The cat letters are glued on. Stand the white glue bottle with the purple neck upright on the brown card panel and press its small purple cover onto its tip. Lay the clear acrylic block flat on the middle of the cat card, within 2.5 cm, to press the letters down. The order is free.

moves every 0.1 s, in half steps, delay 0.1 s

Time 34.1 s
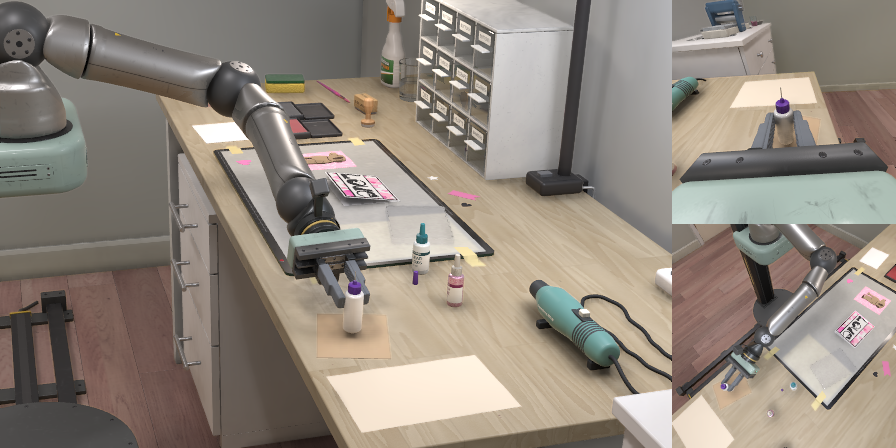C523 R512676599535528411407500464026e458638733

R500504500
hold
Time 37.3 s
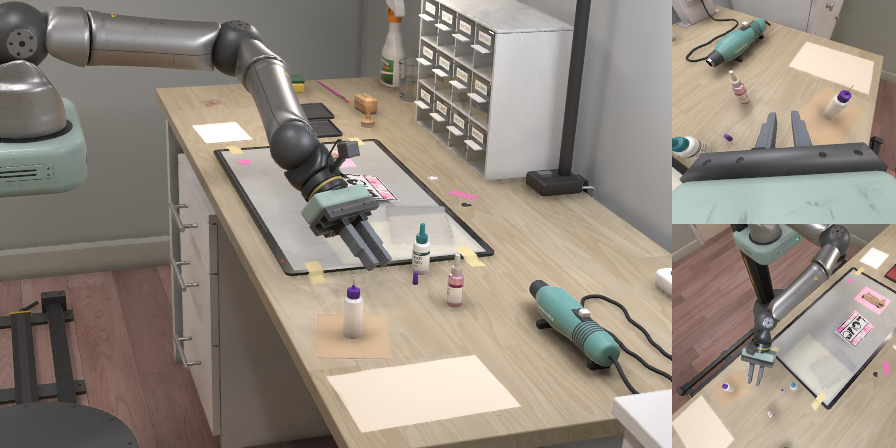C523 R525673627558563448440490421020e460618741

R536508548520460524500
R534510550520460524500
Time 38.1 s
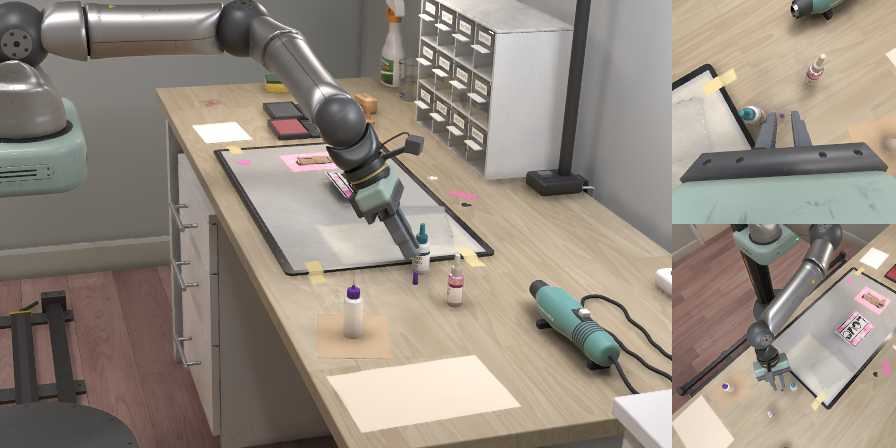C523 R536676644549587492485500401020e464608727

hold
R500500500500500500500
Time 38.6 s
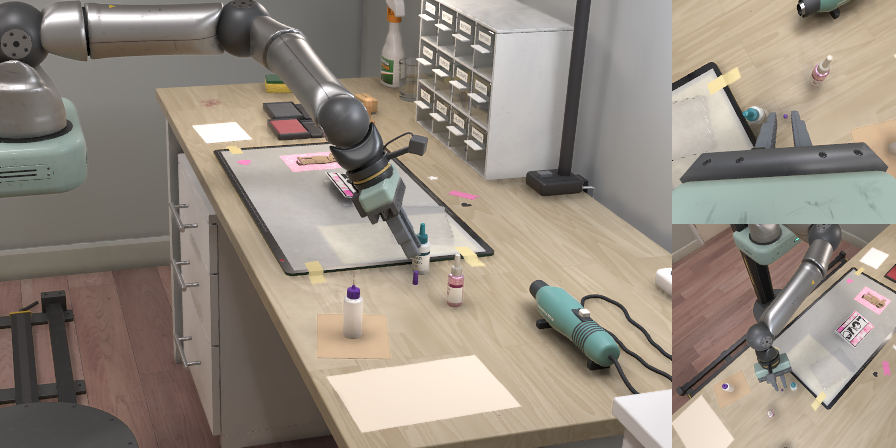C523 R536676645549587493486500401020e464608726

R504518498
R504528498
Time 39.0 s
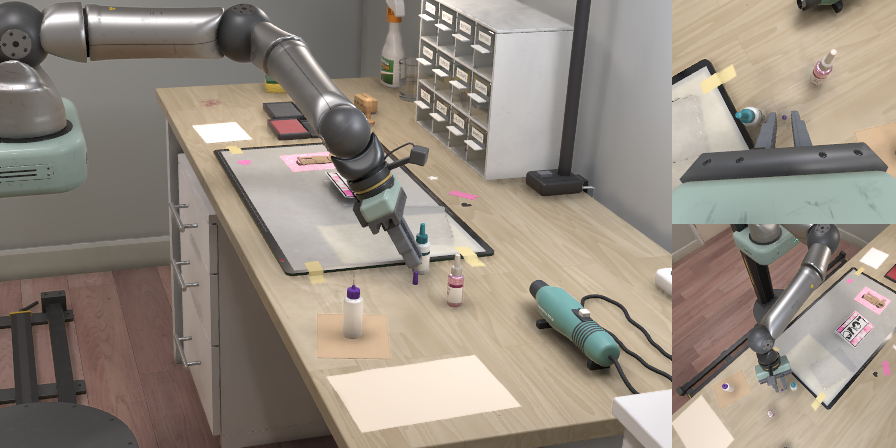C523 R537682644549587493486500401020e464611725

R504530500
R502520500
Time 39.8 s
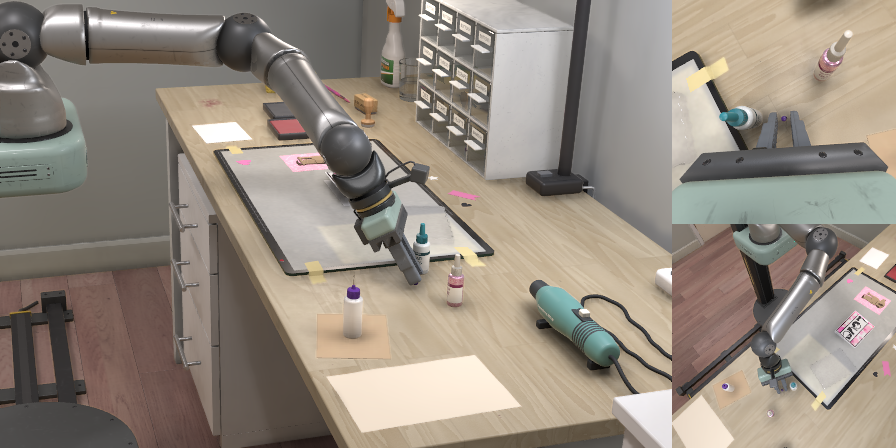C523 R538687644549587493486500401008e464614724

R500500500
hold
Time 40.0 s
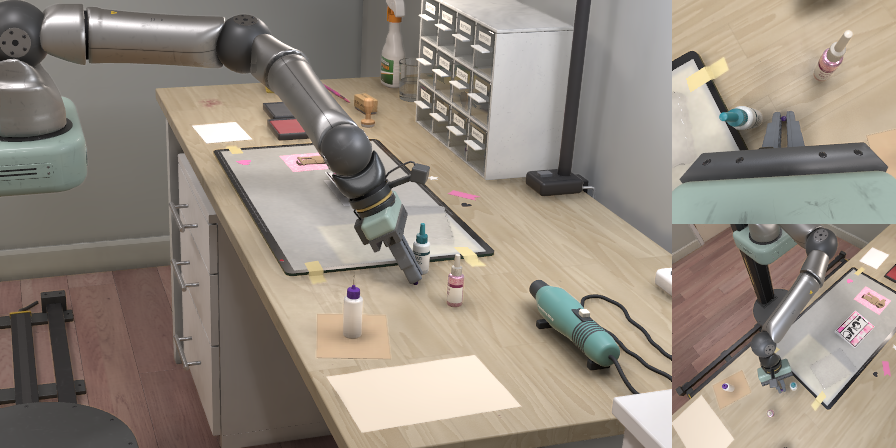C523 R538687644549587493486500401007e464615724

hold
R500490500
R498478498500502500500
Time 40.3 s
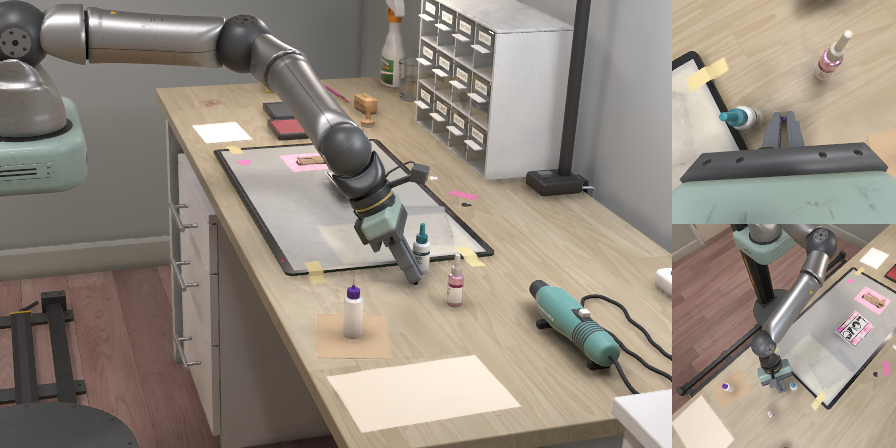C523 R538687644549587493486500401007e464615724

R492466488500506500500
R484456478500510500500
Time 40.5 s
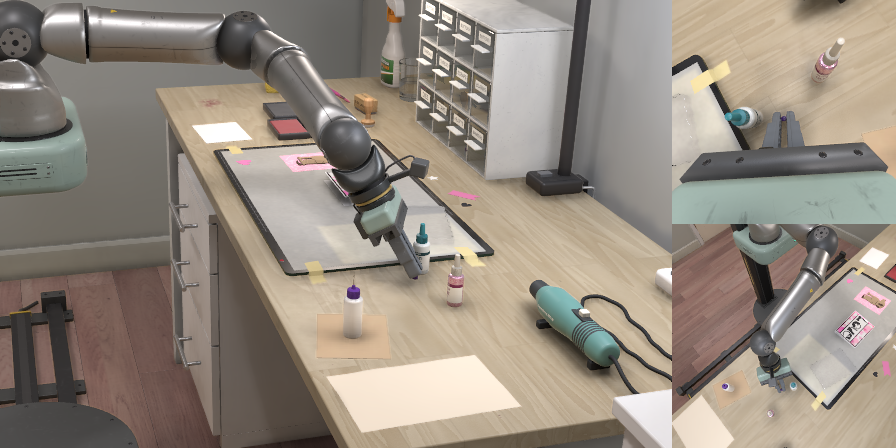C523 R537683643549587492484500401007e464612725

R472450460500518500500
R462448444500526500500e500476494
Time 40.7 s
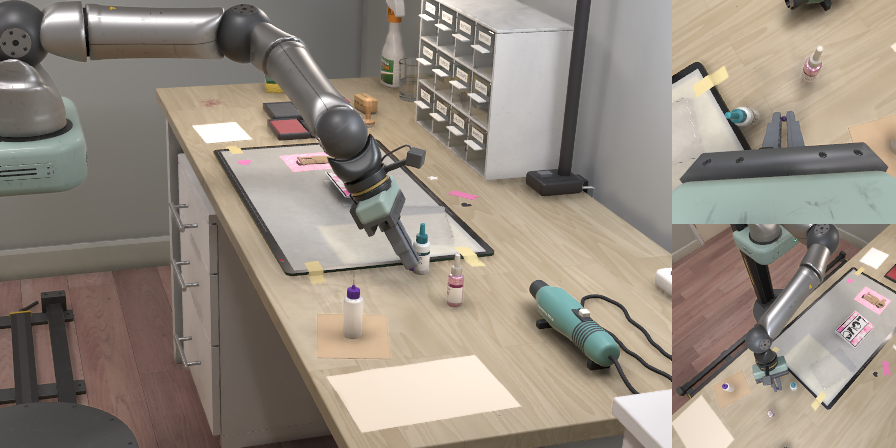C523 R535678641549587490480500402007e464610725

R454450432500532500500e502482486
R450454428500534502500
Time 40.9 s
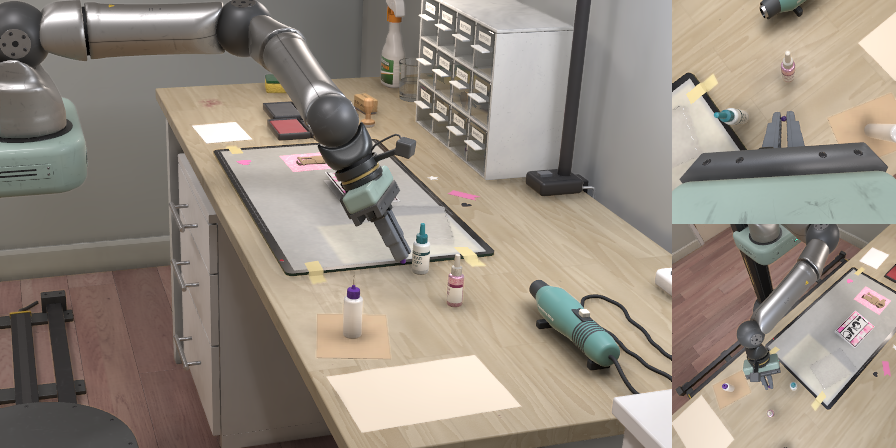C523 R529671632547587483466500406007e464606723

R448456426500534502500
R448460428500534500500
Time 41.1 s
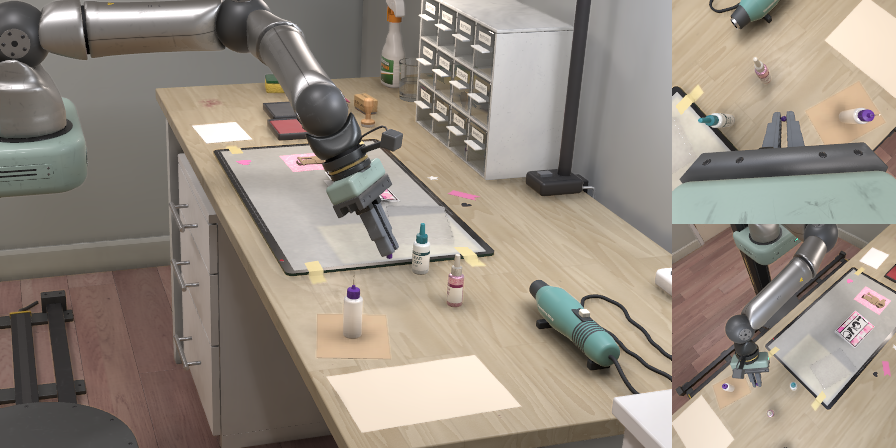C523 R523666624544587477454500411007e465604720

R450468430498530500500
R452478434500528500500e502498472
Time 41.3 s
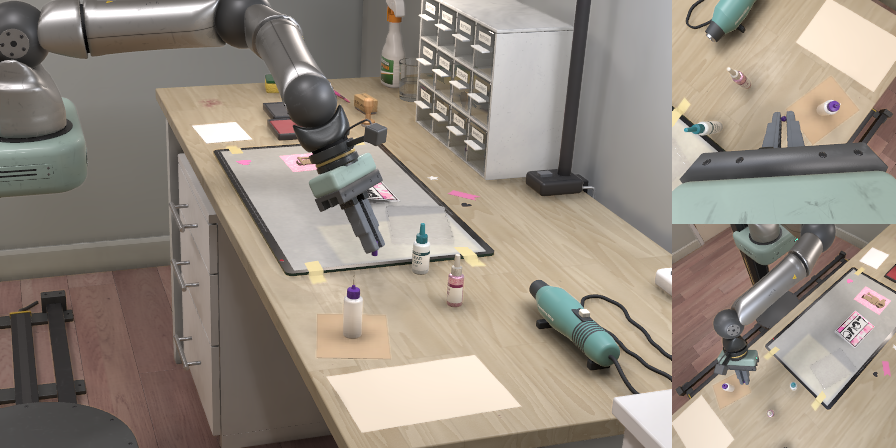C523 R517663616541587472443500418007e465602718

R458490440500524500500
R464498448500518500500
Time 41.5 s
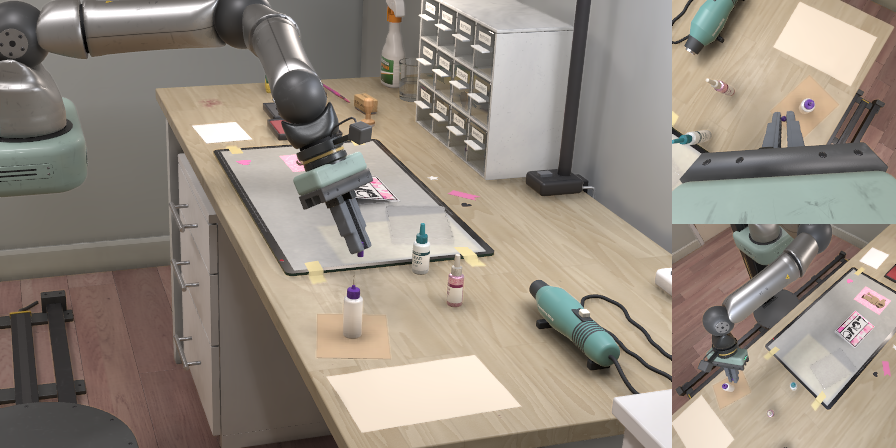C523 R513661610539587469437500422007e465602716

R474500464500512500500
R484500478500508500500
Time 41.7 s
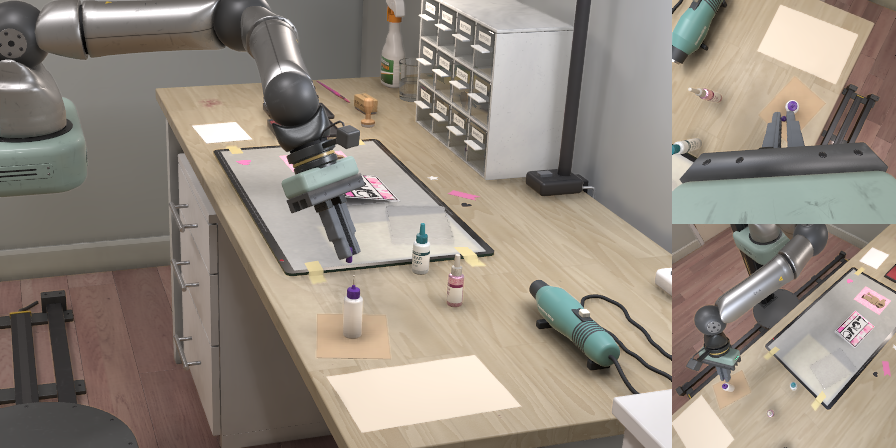C523 R510661605537587467433500426007e465602712

R492500490
hold
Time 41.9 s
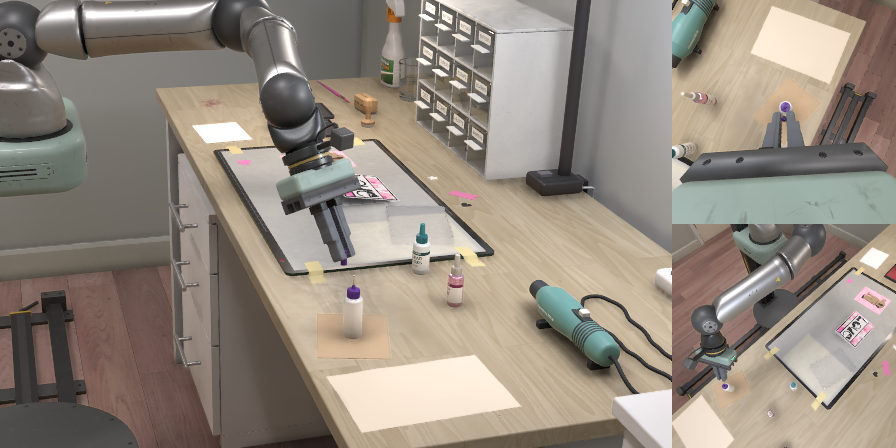C523 R508661603536587466431500428007e465602711

hold
hold
R504500498
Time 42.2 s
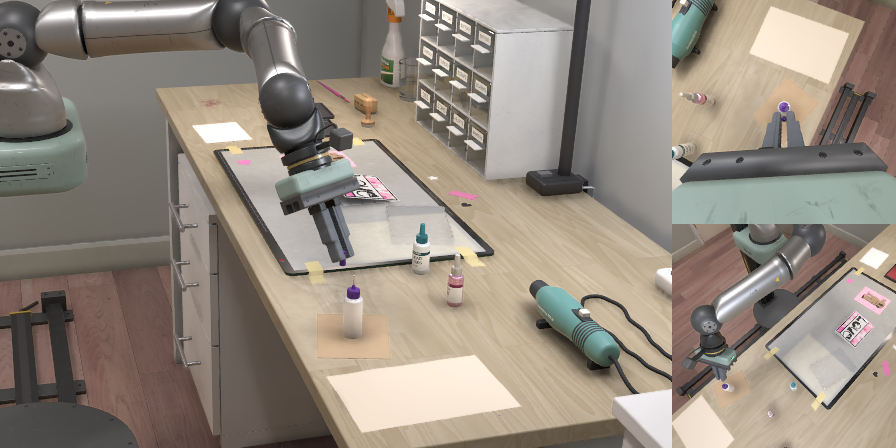C523 R508661603536587466431500428007e465602711

R508502494
R512504488
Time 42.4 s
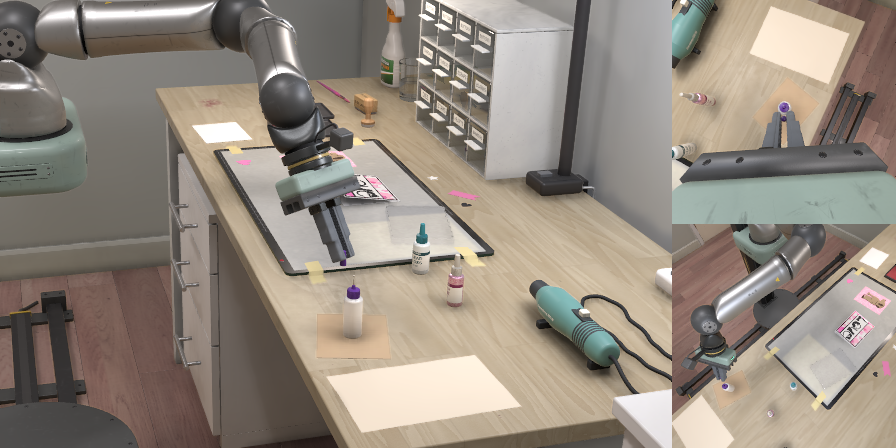C523 R509661603536587466431500428007e465602710

R516504486
R514508486
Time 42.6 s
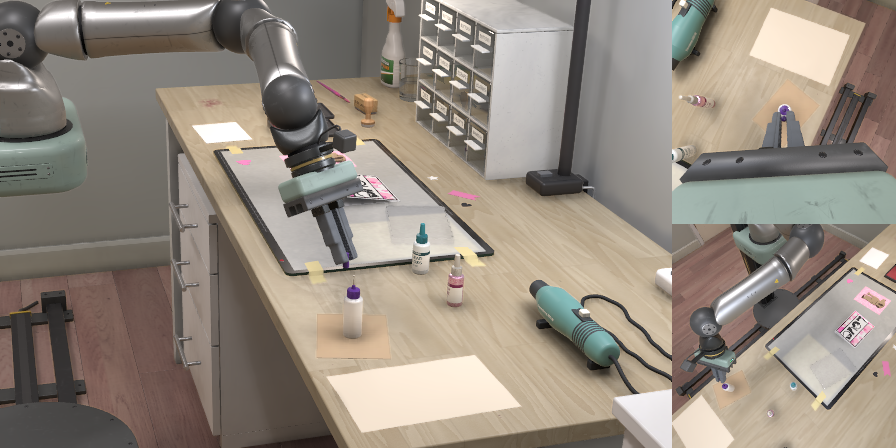C523 R510662602536587466431500428007e465602709

R510514490
R506518494
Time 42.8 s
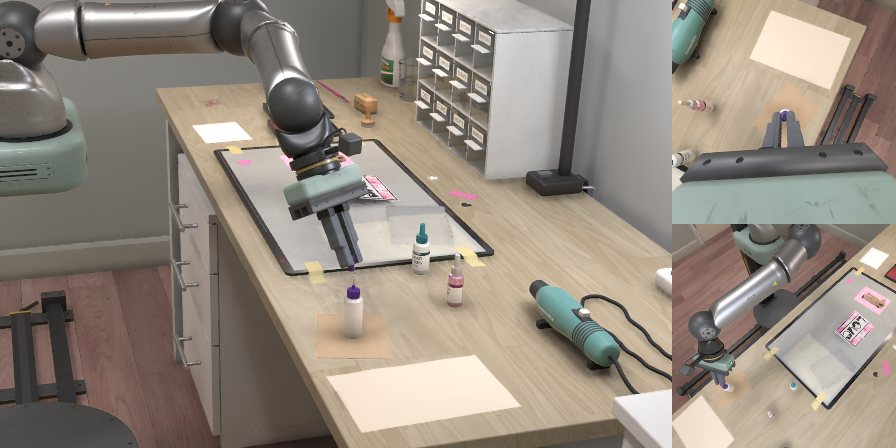C523 R512663600536587466431500428007e465604706

R502516498
R500512500
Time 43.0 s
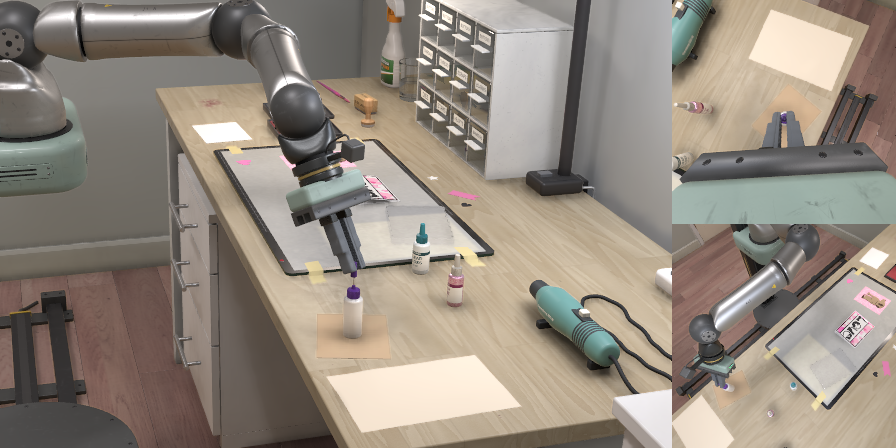C523 R512665599536587466431500428007e465605706

R500508500
hold
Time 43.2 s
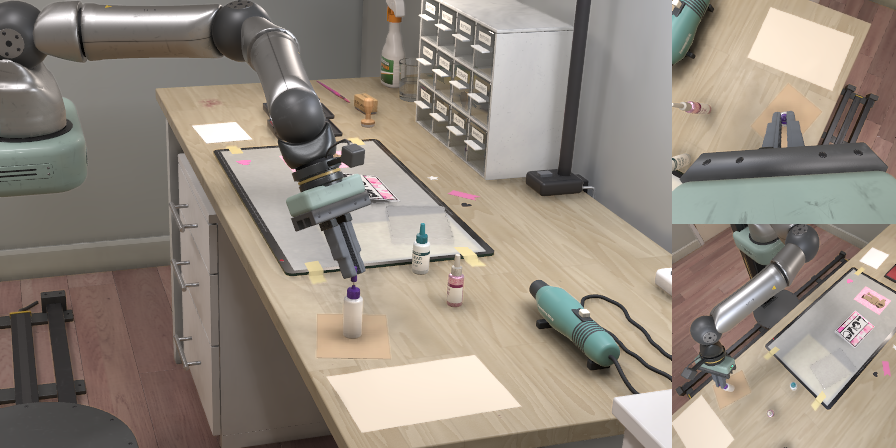C523 R512666600536587466431500428007e465605706

R500502500
hold
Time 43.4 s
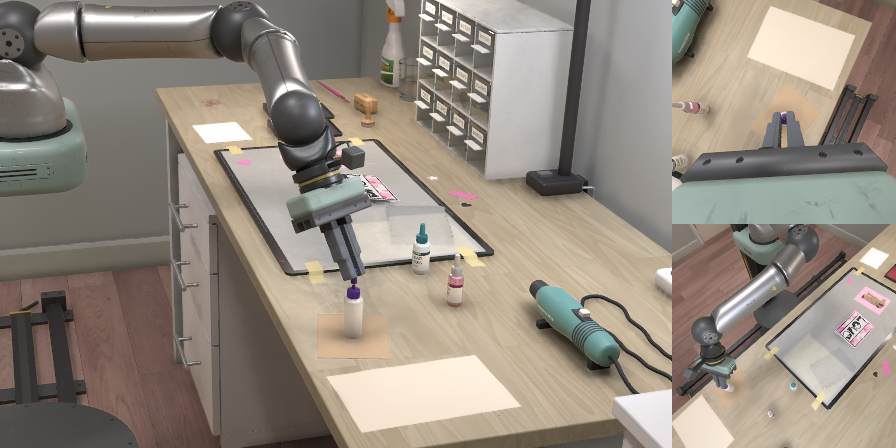C523 R512666600536587466431500428007e465605706

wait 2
R500504500
R500508500
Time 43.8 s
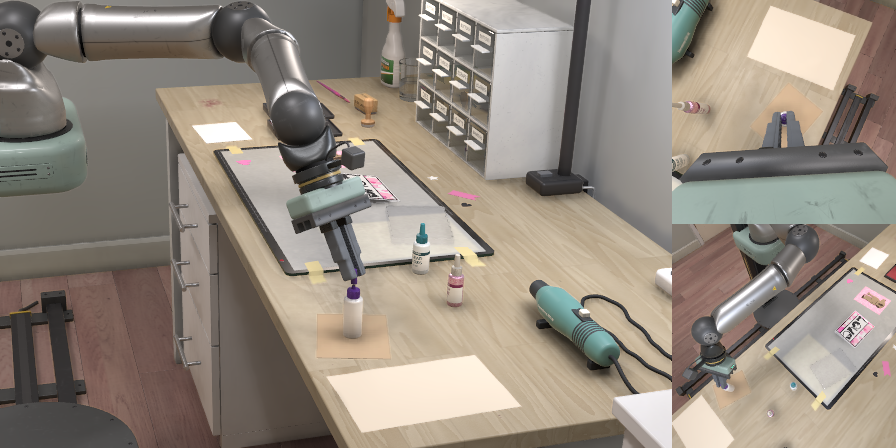C523 R512667600536587466431500428007e465605706

R500510498e500512500
R500508500
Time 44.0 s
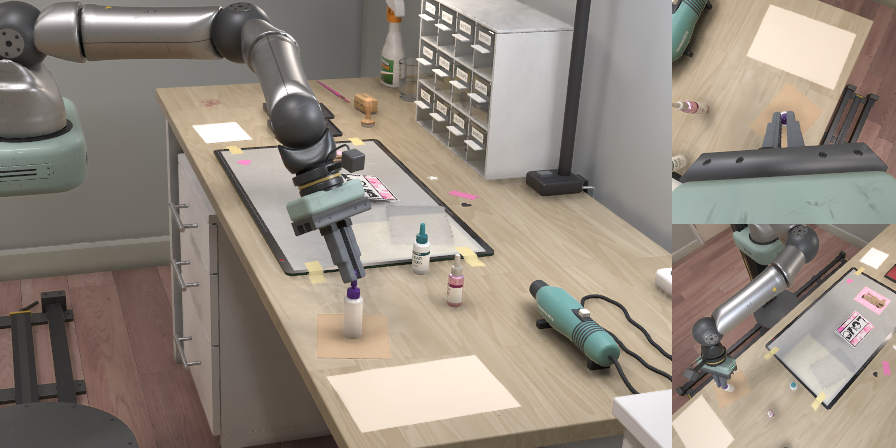C523 R512668599536587466431500428007e465607706

R500508500
R500510500
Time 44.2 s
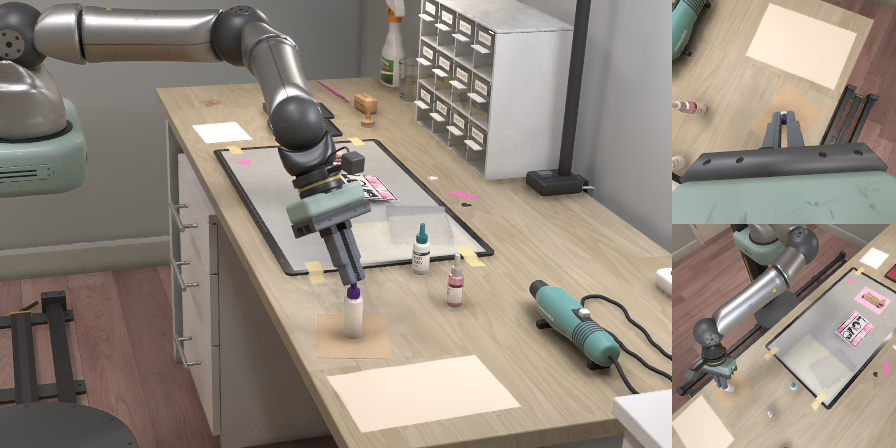C523 R512668599536587465431500428007e465607706

R500514500
R500516500
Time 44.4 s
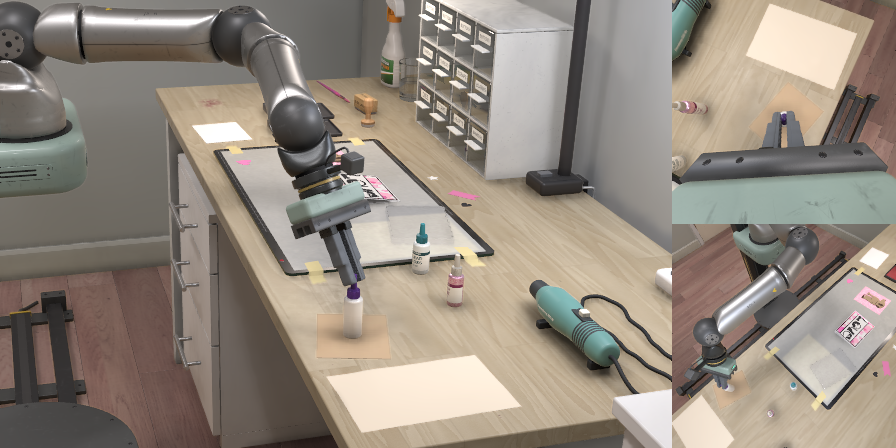C523 R512668599537586465431500428007e465607706

R500500500
hold
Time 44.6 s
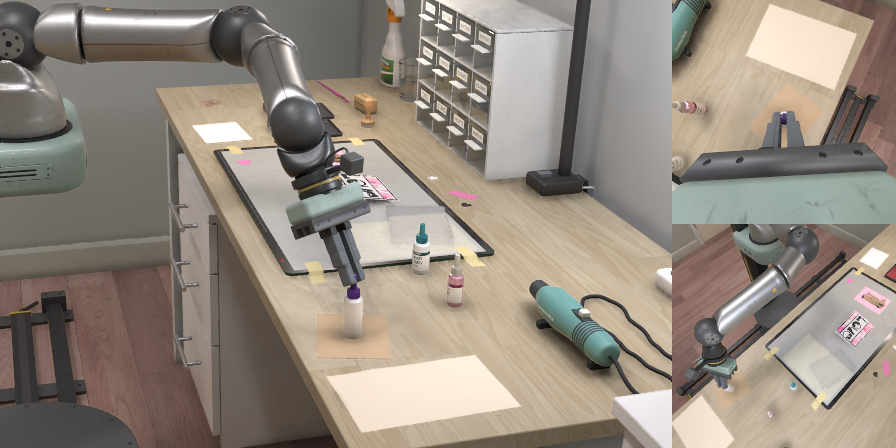C523 R512668599537586465431500428007e465607706

hold
hold
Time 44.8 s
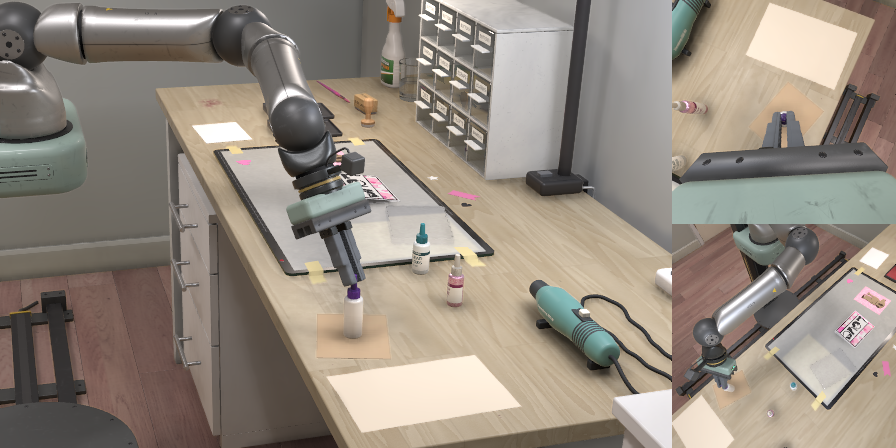C523 R512668599536587466431500428007e465607706

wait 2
R500500500500500500533
hold
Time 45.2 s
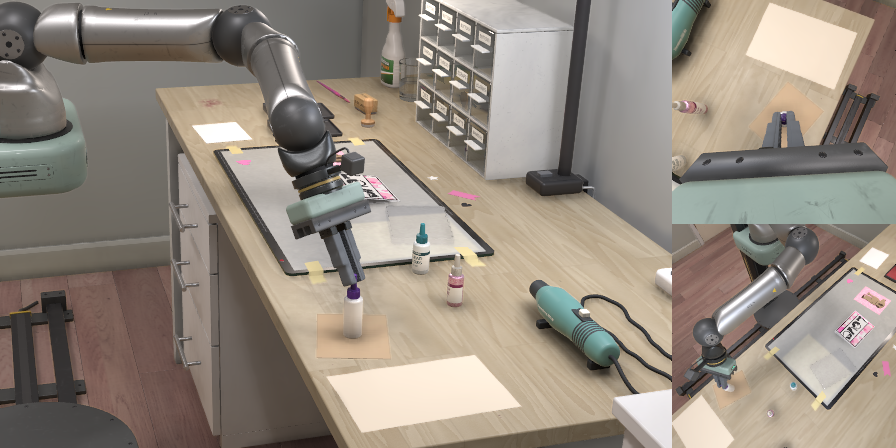C523 R512668599536587466431500428007e465607706

R500502500
hold
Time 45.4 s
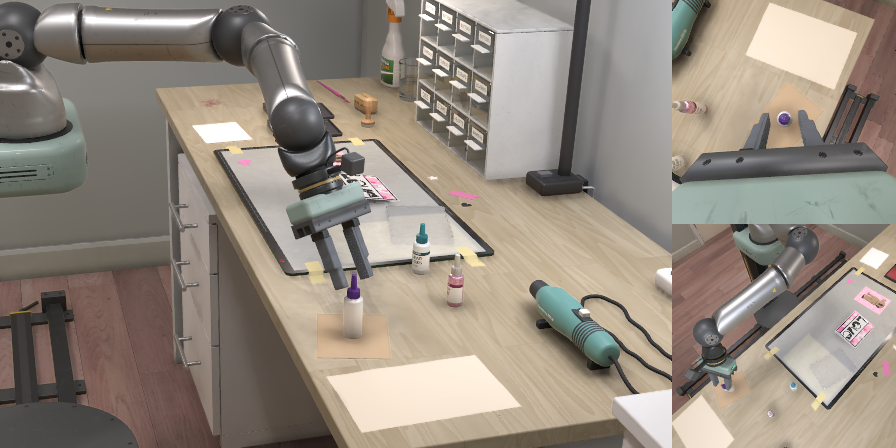C523 R512669599536587466431500428040e465607706

R498496502
R496488506
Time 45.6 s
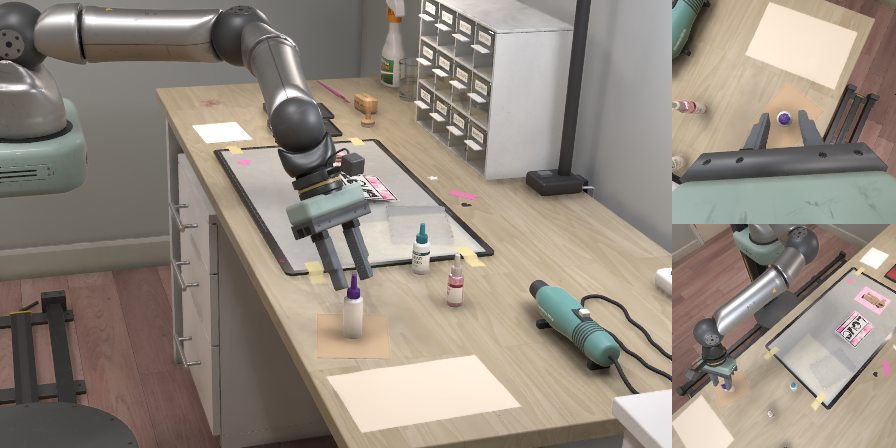C523 R512668600536587466431500428040e465607706

R492478514500504500500
R492470524504508498500
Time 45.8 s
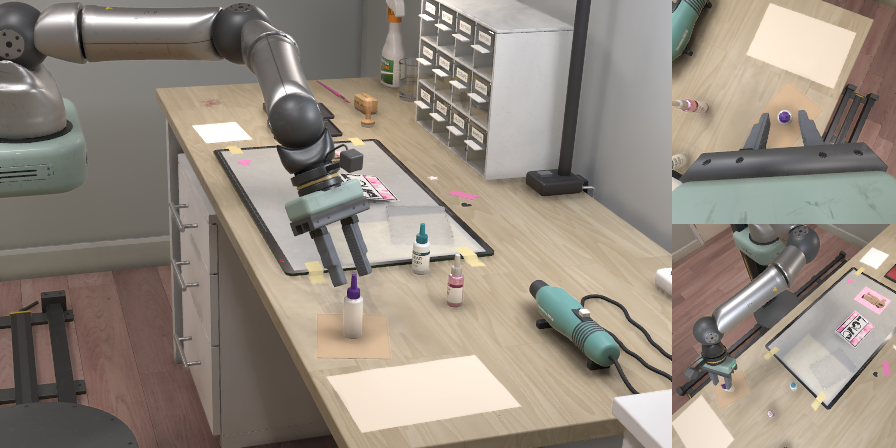C523 R511666601536587465430500429040e465605708

R496468542512516492500
R504476558518528488500
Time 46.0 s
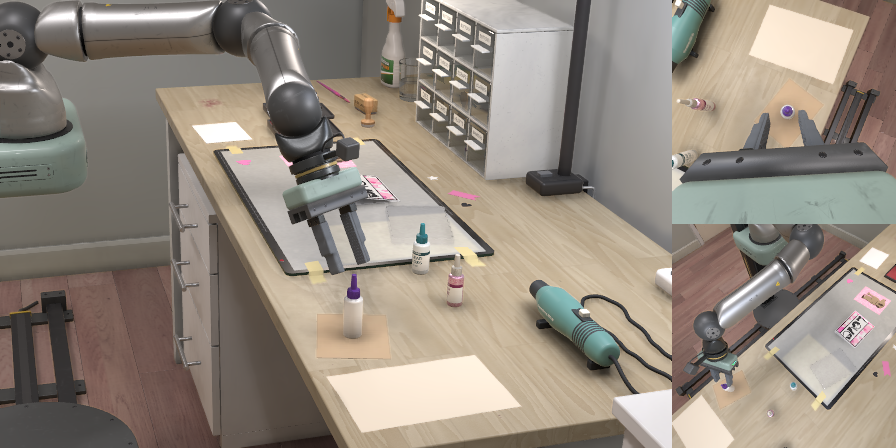C523 R511663605536587467426505433040e465602711

R514484572524540484500e494474554
R520492580530546480500e492476556
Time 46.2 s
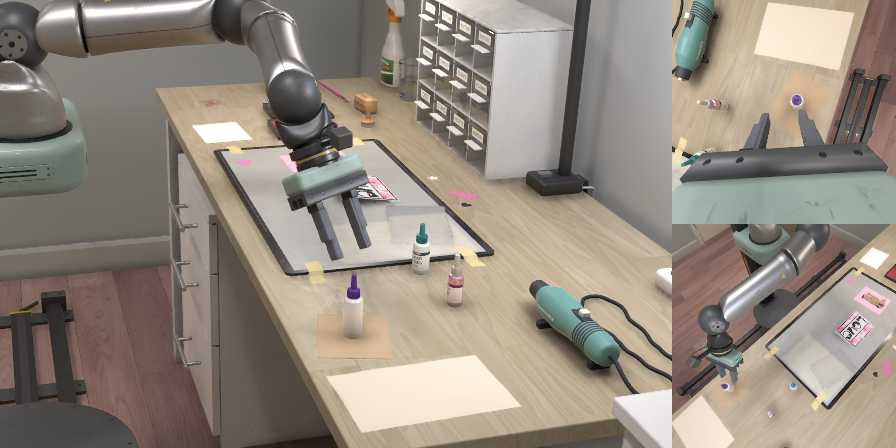C523 R512661611537587468420512441040e465600714

R522496584532548480500e490476556
R524496586532550480500e488474554
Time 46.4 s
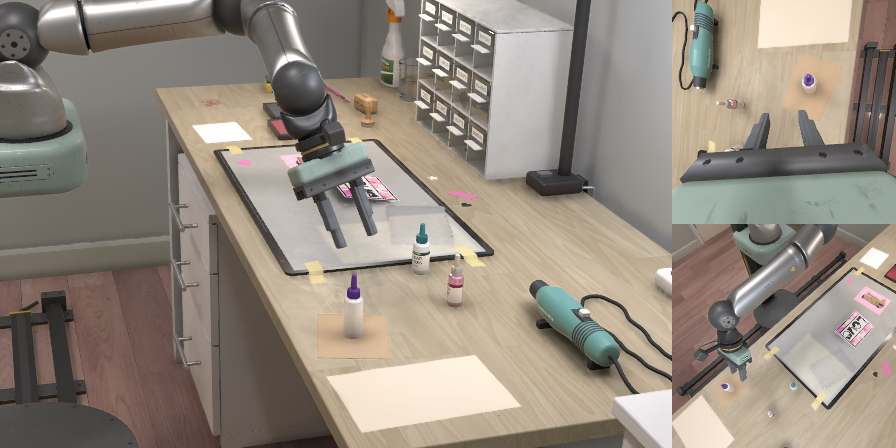C523 R515660622539588473411528464040e463596723

R524496584534550482500e486476552
R524498584536550484500
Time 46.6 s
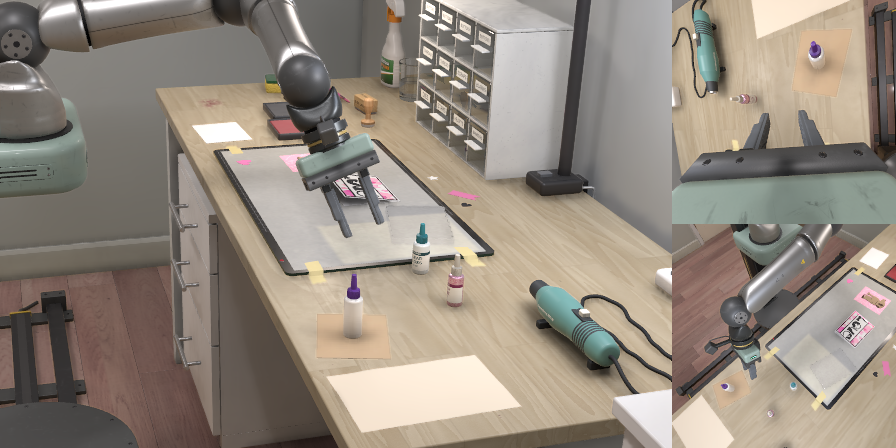C523 R517660632541588476409538486040e462593729

R524500586536550484500
R524500586534550484500
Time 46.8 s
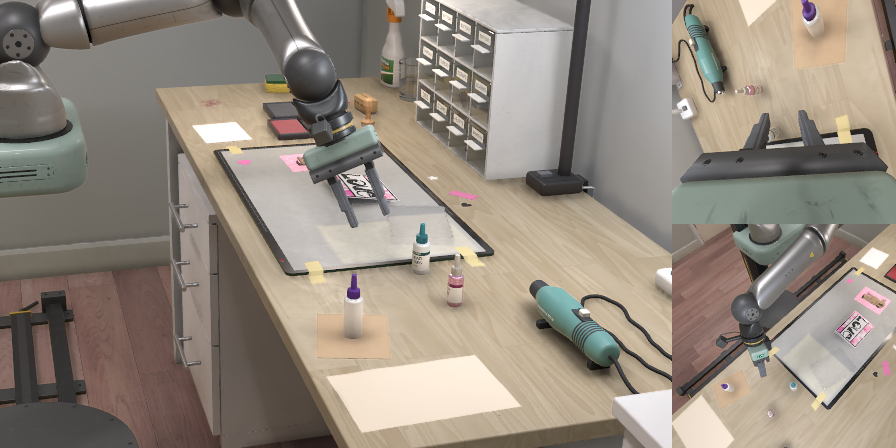C523 R520660641542589480411544509040e460590734

R522502584534550486540e482482546
R524504584536550488500e482486542
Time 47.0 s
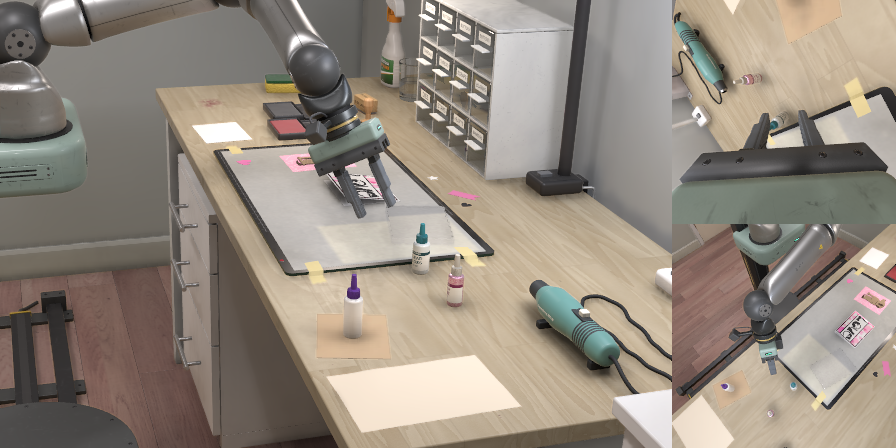C523 R523660651544588484417547532055e458588739

R524504586538550490500e482484536
R524504586538552490500e480484538
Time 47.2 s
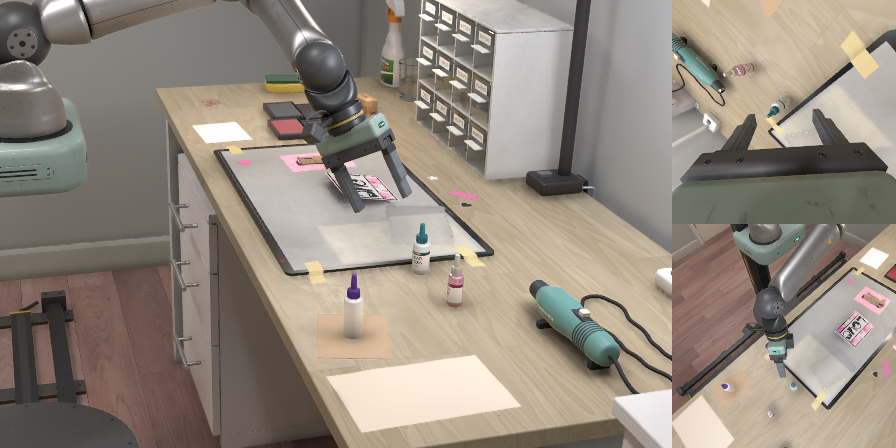C523 R525660660545589488428544553080e456586744

R522506584536552490500
R522508584536550492500
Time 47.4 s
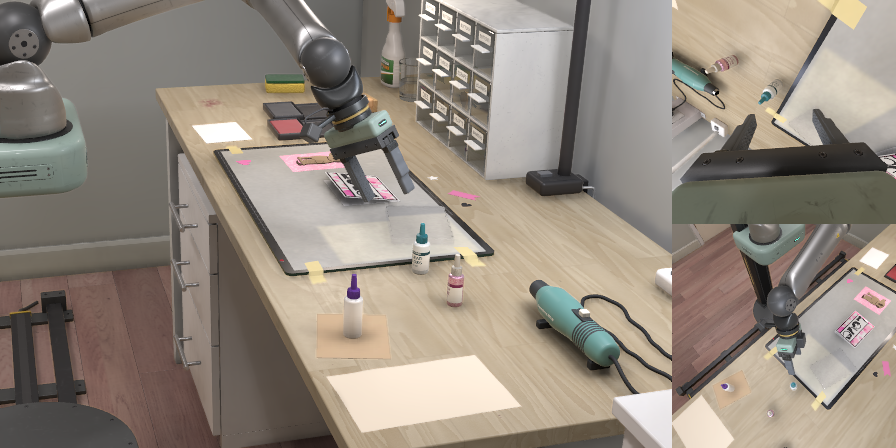C523 R528661670546588491442538572080e454584748

R524508584538550494500
R524508586538550494500e482490528
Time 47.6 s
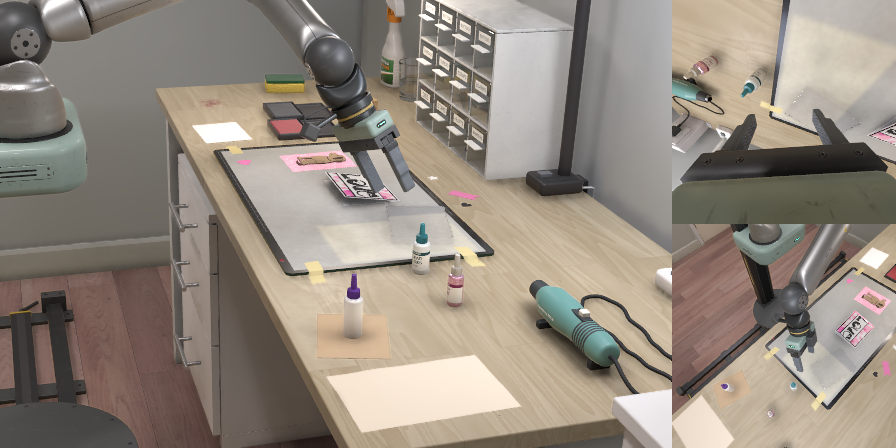C523 R530662677547588494454530583080e452583750

R522508580536548496500e484494526
R520508574534542496500e486494522
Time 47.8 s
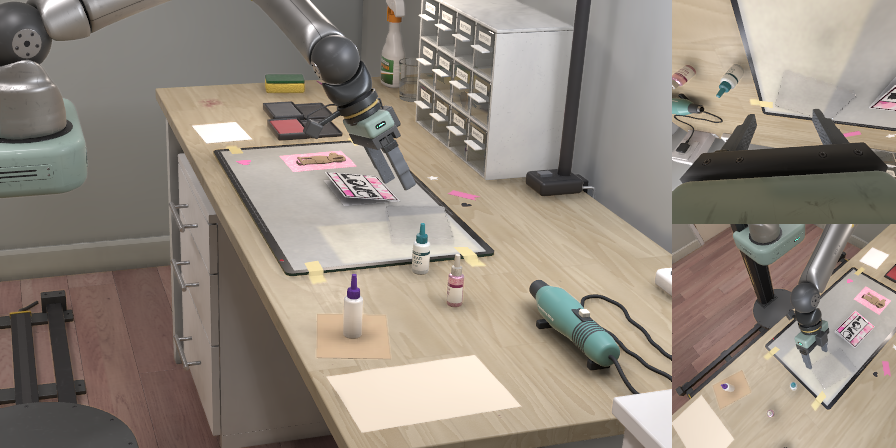C523 R532663686548588497471519594080e450582753

R516506558528534496500e488494516
R510504540520524498500
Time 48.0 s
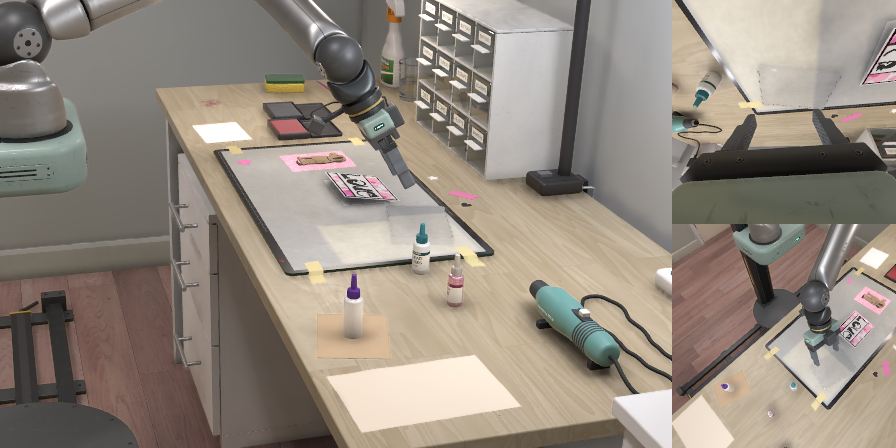C523 R535663694549587501486507599080e449581756

R506502524512514500500
hold
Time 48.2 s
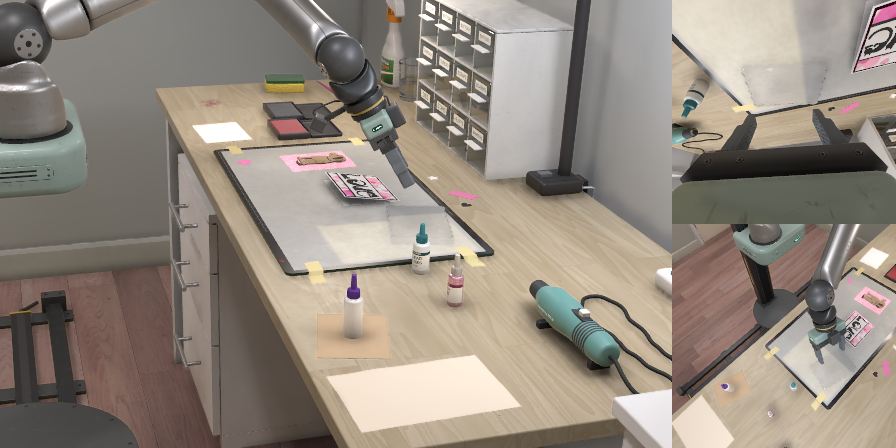C523 R536664698550587502495500600080e447581757

hold
hold
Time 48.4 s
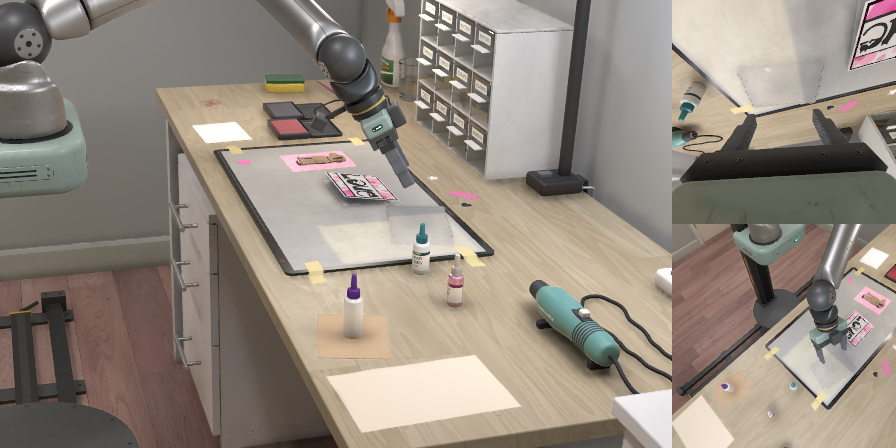C523 R536664698550587502496500600080e447581757

R510506500
R522514500
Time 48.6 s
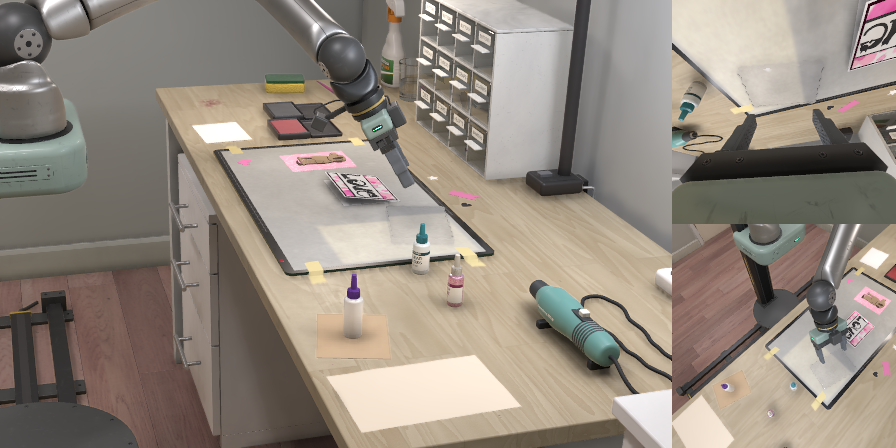C523 R537664698550587503495500600080e448581757

R540526500
R556532502500500498500
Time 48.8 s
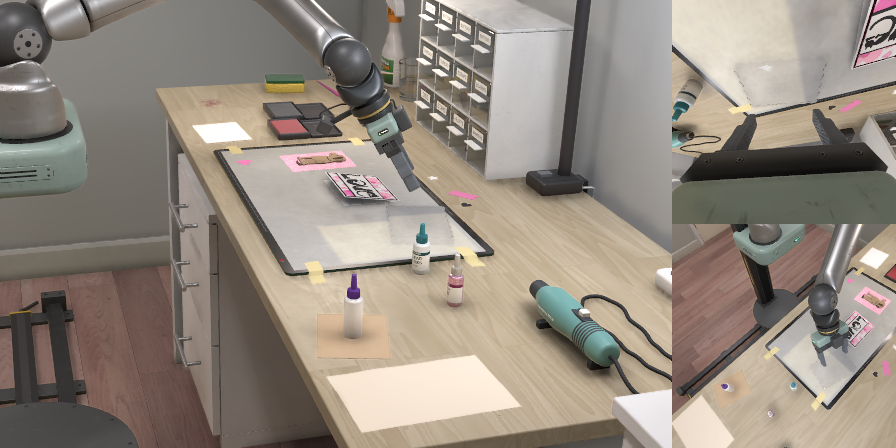C523 R539666698549587503495500600080e449582756

R566542502
R570544502e532564468
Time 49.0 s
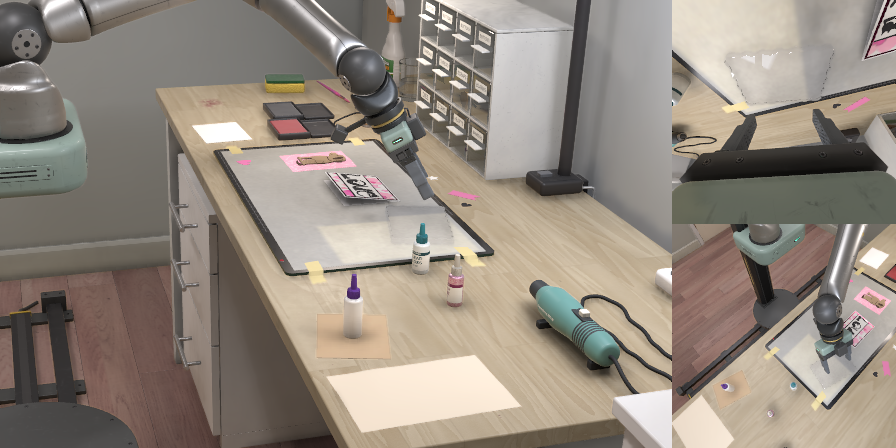C523 R548671698550587503495500600080e453589751

R568546500e528564466
R558548502
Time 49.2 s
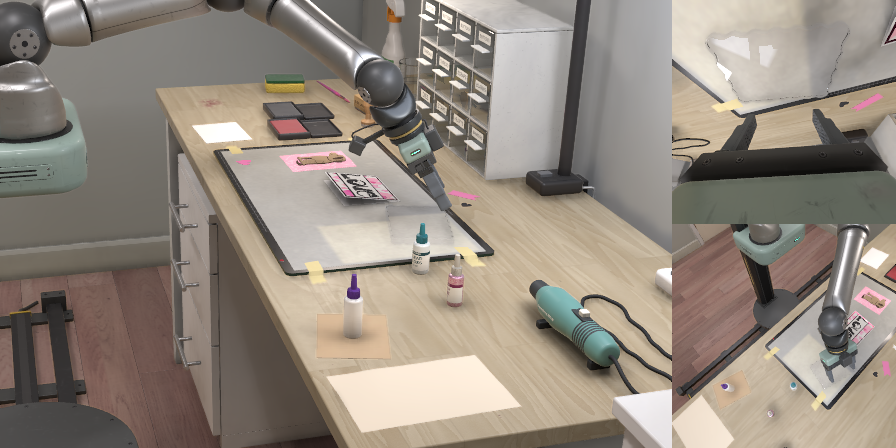C523 R556677699550587503495500600080e457597747

R538542500
R516536500
